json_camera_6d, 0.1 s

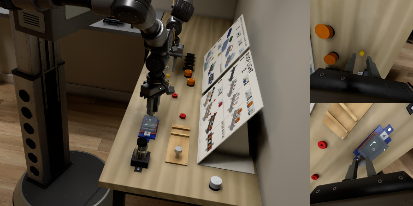R -9 27 1284, -9 84 54, -65 36 -67, 24. L 67 -167 1610, -9 84 54, -99 -15 8, 32. Base. Camera 773, 9 -84 -54
{"right": {"position": [-0.009, 0.027, 1.284], "rotation": [0.754, 0.412, -0.512, -0.651, 0.358, -0.669], "gripper": 0.024}, "left": {"position": [0.067, -0.167, 1.610], "rotation": [-0.144, 0.528, -0.837, -0.986, -0.150, 0.076], "gripper": 0.032}, "base": [0.000, 0.000, 0.000]}

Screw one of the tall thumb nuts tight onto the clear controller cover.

{"right": {"position": [-0.008, 0.028, 1.285], "rotation": [0.753, 0.412, -0.513, -0.652, 0.358, -0.669], "gripper": 0.010}, "left": {"position": [0.067, -0.167, 1.610], "rotation": [-0.144, 0.529, -0.836, -0.986, -0.149, 0.076], "gripper": 0.032}, "base": [0.000, 0.000, 0.000]}
